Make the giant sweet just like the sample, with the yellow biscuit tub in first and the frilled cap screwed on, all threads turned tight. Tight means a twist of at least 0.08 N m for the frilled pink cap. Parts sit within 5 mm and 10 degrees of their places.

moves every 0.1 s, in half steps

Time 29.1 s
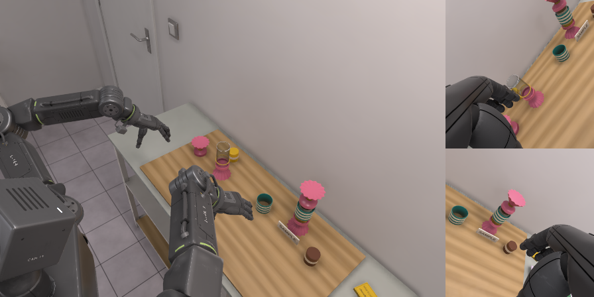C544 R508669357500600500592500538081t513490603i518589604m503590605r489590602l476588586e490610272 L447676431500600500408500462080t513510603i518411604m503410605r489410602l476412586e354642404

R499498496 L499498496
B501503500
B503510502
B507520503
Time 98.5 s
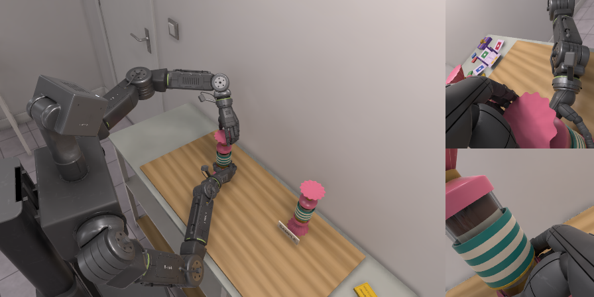C544 R507737467484530594599500517056t513508605i517577607m504575605r489575602l477576591e478731348 L508698467500600500463500593074t513502605i517412604m503418605r490421602l477420590e428656488

Rt500499500i500502500r500502500l500501499 Lt501501500i500498500m500498500r500498500l500499500
Rt500499500m500502500r500503500l500502499 Lt501502501i500499500m500498500r500497500l500498499
Rt500498500m500503500r500503500l500504499 L498498499500500500500t500502501i500499500m500497500r500497500l500498499
Rt500492500i500503499m500507500r500507500l500507497 L498496499t500506499m500494500r500493500l500494497
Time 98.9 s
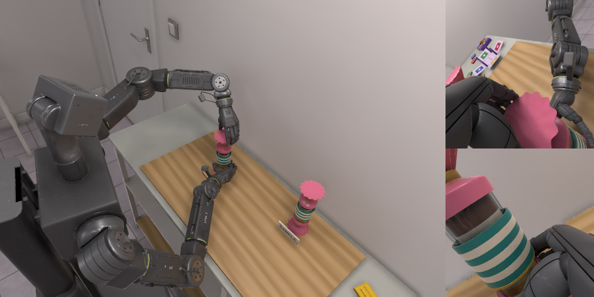C544 R507737467483530594598500518060t513505605i517578607m504578605r489577603l477578591e478731348 L508698467500600500464500593080t514505605i517410604m503416605r490418602l477420590e428656488

Rt500483498i500508498m500512500r500510500l500510495 L498490499t499505498i500501500r500492500
Rt500486498i501511497l499508496 L500472498l500494497
Rr500507499 L498452499500498500500t499502499l500496498
Rt499498499 L495440505500488500500
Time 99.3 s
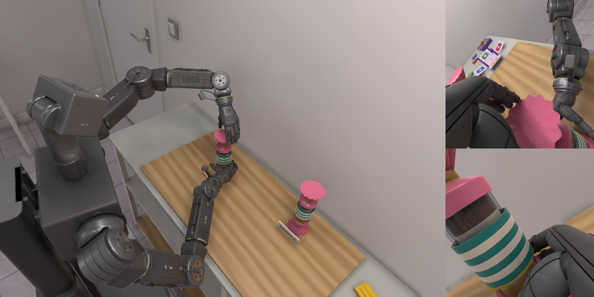C544 R507737467483530594598500518081t513490603i517588605m504589605r489587602l477586587e478731348 L507695467500600500463500593080t513510603i517413605m503411605r489410602l477413586e428655488

R499498496 L491438514502476500500
R500498492 L487446524502464500500e467470510
R501498487t500499500m499500500 L486454528500456500500e460468512
R502498475 L485460530500452500500e458476514
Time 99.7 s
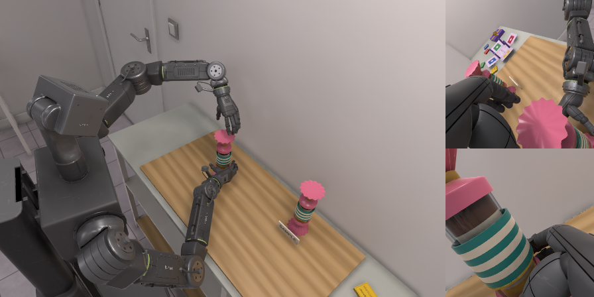C544 R507737466483530594598500518081t512490603i517589604m504589605r489590602l476587586e479731347 L506686471500600500449500586080t513510603i517414605m503411605r489410602l477412586e423651489

R506498457 L485464530500450500500e454476513
R512496431 L486468528500456500500e462484511
R517492407 L489474521500466500500
R519486392 L493482512500478500500
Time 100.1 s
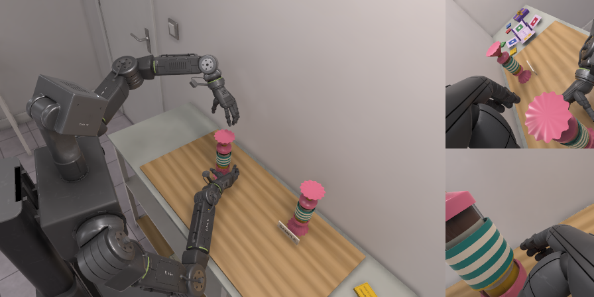C544 R509737458483530594598500518081t513489603i517589604m503589605r489590602l476587586e480732339 L504681475500600500430500572080t513510603i517414605m503411605r489410602l477412586e417648491

R518480389
R516478404
R511482425e520484427
R507486453
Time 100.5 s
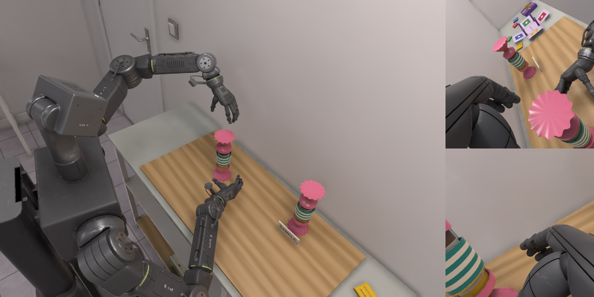C544 R511735444483530594598500518081t513489603i517589604m503589605r489590602l476587586e483731324 L504680476500600500426500568080t513510603i517414605m503411605r489410602l477412586e415647491

hold
hold
R499498496
hold
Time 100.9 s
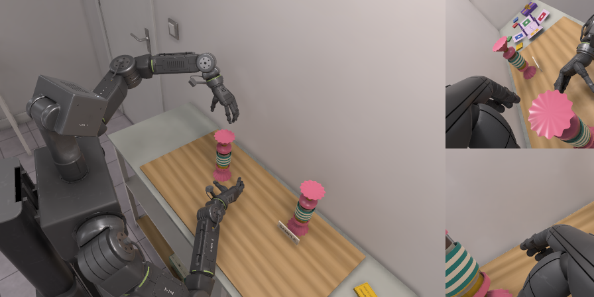C544 R512733440483530594598500518081t513489603i517589604m503589605r489590602l476587586e484730321 L504680477500600500426500568080t513510603i517414605m503411605r489410602l477412586e415647491

hold
hold
hold
hold
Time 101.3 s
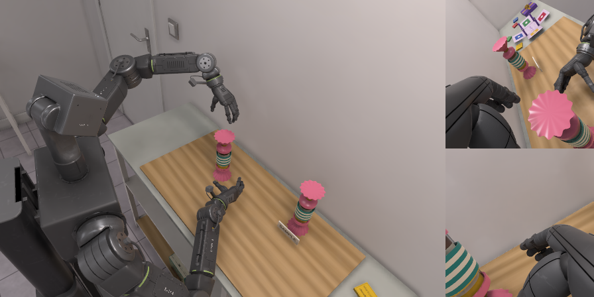C544 R512733440483530594598500518081t513489603i517589604m503589605r489590602l476587586e484730321 L504680476500600500427500568080t513510603i517413605m503411605r489410602l477412586e415647491

hold
hold
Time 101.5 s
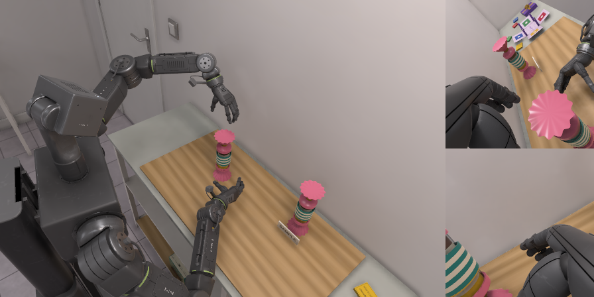C544 R512733440483530594598500518081t513489603i517589604m503589605r489590602l476587586e484730321 L504680476500600500427500568080t513510603i517413605m503411605r489410602l477412586e415647491

hold
hold
hold
hold
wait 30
done
